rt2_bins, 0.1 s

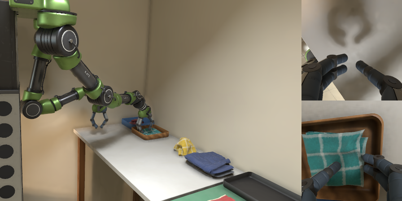R 662 184 845, 13 2 -99, -98 -15 -13, 41, tips 0 -29 145, 12 28 147, -12 28 147. L 375 256 867, 0 0 -100, 93 -37 0, 15, tips 0 16 145, 12 -16 147, -12 -15 147. Base. Camera -37 -1337 1376, 42 89 -20, 91 -42 6

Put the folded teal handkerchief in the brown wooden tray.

0 128 128 128 128 129 128 173 128 128 128 128 128 128 128 128 128 128 128 128 128 128 128 225 128 128 128 128 128 128 128 128 128 128 128 128
